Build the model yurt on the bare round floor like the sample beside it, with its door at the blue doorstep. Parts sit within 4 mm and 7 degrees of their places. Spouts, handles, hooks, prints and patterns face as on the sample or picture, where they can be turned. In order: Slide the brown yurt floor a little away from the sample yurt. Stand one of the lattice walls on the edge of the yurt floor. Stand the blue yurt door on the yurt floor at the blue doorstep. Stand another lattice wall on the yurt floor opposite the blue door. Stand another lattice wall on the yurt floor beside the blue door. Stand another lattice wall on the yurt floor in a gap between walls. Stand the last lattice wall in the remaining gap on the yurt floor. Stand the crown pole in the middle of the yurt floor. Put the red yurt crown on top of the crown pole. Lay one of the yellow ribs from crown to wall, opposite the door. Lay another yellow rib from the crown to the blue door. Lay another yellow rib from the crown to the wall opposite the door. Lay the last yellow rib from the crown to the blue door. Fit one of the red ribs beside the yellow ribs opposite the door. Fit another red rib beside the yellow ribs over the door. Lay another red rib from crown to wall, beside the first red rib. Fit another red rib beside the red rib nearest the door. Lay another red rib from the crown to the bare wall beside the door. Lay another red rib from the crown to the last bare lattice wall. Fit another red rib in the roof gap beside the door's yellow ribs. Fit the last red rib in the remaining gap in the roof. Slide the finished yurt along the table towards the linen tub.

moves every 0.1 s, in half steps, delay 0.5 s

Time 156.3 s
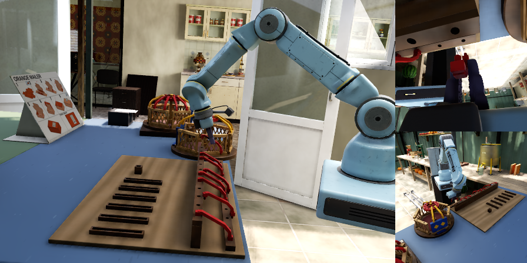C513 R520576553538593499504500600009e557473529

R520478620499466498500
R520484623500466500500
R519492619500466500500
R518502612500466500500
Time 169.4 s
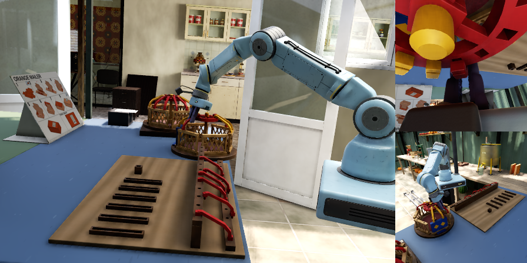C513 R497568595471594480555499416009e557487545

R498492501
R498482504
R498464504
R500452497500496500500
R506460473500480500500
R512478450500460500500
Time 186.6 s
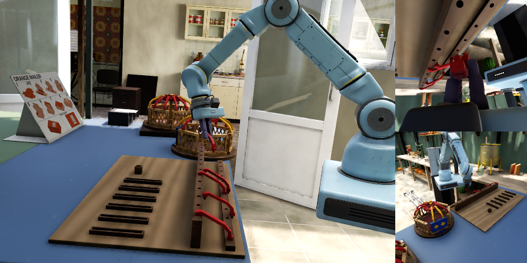C513 R512566523522592469583499556009e560465517

R486486621500554500500
R488486617500554500500
R490490604500548500500
R491496590501542502500
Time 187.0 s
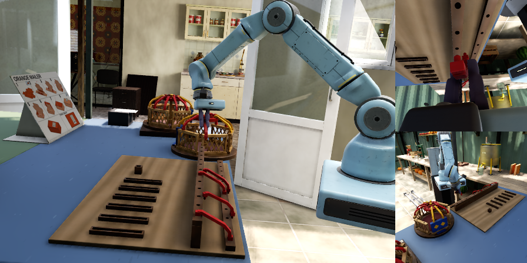C513 R509562550507592463599500517009e562468530

R492504568501530502500
R495510552500522500500
R495512525500512500500
R499510508
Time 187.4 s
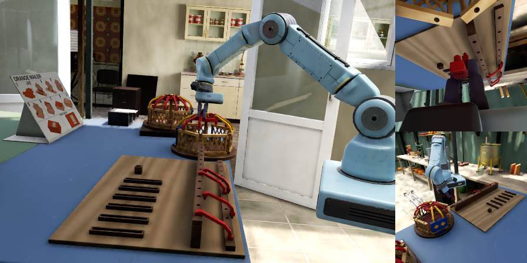C513 R506559579490592463596499472009e563477544

hold
hold
hold
R499500498
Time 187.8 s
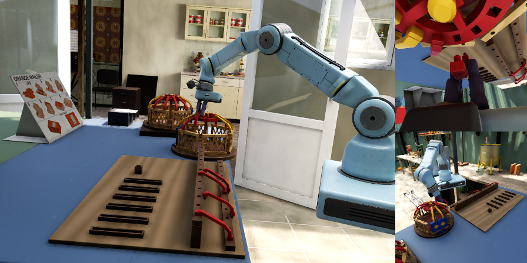C513 R505560590484593466590499456009e563483549

hold
hold
R502502499
R500506497
R499510496498500501500
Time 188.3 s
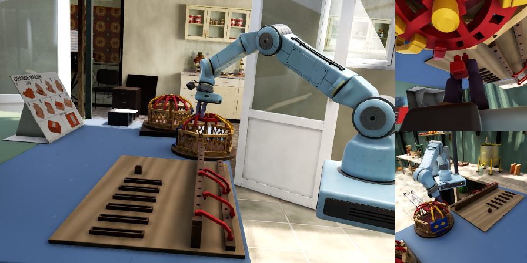C513 R505561590484593466590500455009e563483550

R498512494
R499510496
R498508494500502500500
R498510494
R499510496
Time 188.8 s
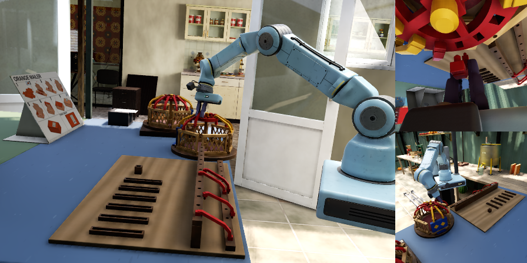C513 R505562590484593466590500456009e563483550

R500510497
R500510500
R500512500
R500512500
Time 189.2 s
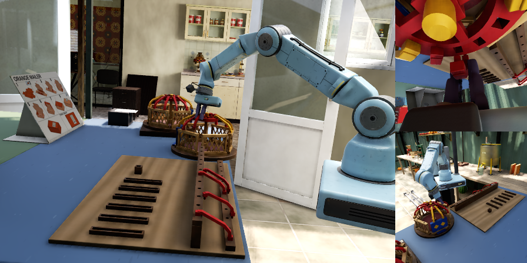C513 R504564589483592465589500455009e562484549

R500510500
hold
hold
hold
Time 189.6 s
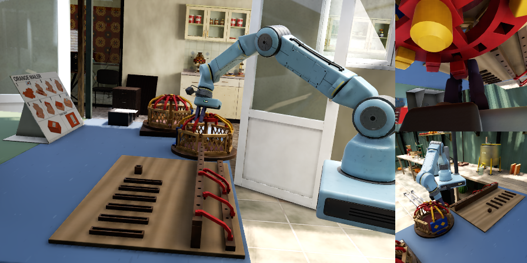C513 R504566588483592465589500455009e562485549

R500502500500500500510
R500502500500500500508
hold
hold
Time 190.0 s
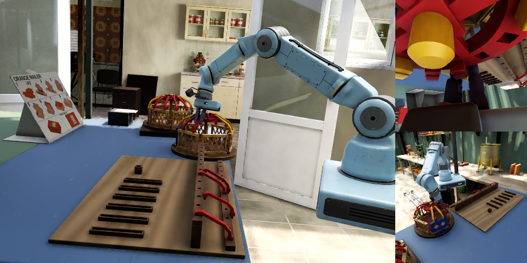C513 R504568588483592465589500455009e562485550

hold
hold
hold
R497492500
R496482501
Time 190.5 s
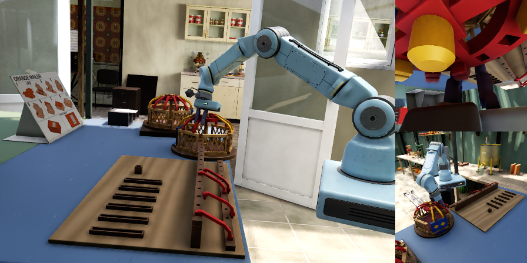C513 R504568588483592465589499455017e561486550

R497464503
R500452494500498500500
R505458466500486500500
R508478432500472500500
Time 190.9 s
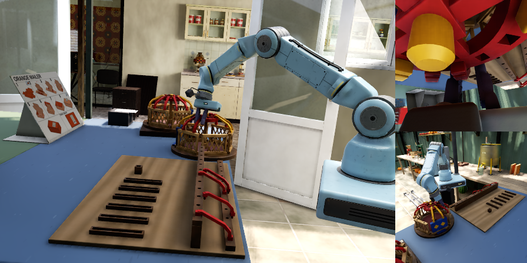C513 R504568588483592465589499455017e561486550

R511496403499460498500
R514504385500452500500
R516510378500450500500
R517512376502450499500
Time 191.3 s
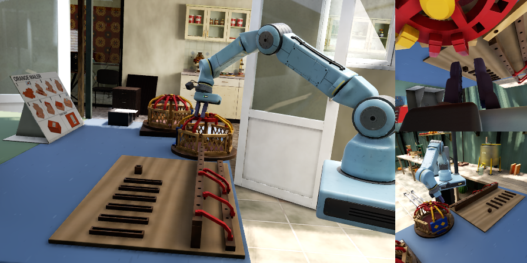C513 R504560587483592465590500456017e562483549

R517514379502448499500
R515512383499450498500
R515512381499450498500
R515514381500450500500
